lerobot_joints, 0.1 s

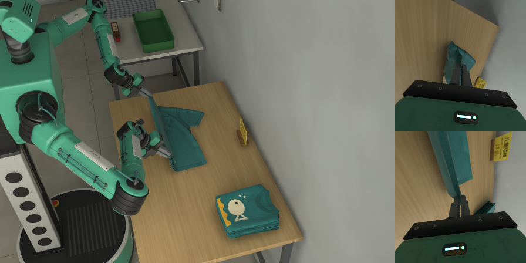R joints 68 51 -101 133 19 -79 4, 500 -192 116, 65 0 -76, 76 -1 65, 4. L joints 81 51 -116 133 19 -75 11, 503 204 119, 66 0 -75, 75 0 66, 5. Torso joints 676. Base. Camera 319 -1431 1438, 18 70 -69, 96 -27 -3
{"right_j1.pos": 67.6, "right_j2.pos": 51.4, "right_j3.pos": -100.6, "right_j4.pos": 132.6, "right_j5.pos": 18.5, "right_j6.pos": -79.2, "right_j7.pos": 4.0, "right_grip.pos": 4, "left_j1.pos": 81.0, "left_j2.pos": 51.0, "left_j3.pos": -115.5, "left_j4.pos": 132.8, "left_j5.pos": 19.1, "left_j6.pos": -74.6, "left_j7.pos": 11.1, "left_grip.pos": 4, "t1.pos": 675.7, "forward.pos": 0.0, "left.pos": 0.0, "turn_left.pos": 0.0}

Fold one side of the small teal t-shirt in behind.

{"right_j1.pos": 65.0, "right_j2.pos": 51.3, "right_j3.pos": -103.8, "right_j4.pos": 133.5, "right_j5.pos": 11.9, "right_j6.pos": -80.0, "right_j7.pos": 7.2, "right_grip.pos": 6, "left_j1.pos": 77.1, "left_j2.pos": 50.8, "left_j3.pos": -117.1, "left_j4.pos": 133.6, "left_j5.pos": 12.9, "left_j6.pos": -76.3, "left_j7.pos": 13.9, "left_grip.pos": 6, "t1.pos": 675.6, "forward.pos": -0.1, "left.pos": -0.1, "turn_left.pos": 0.0}
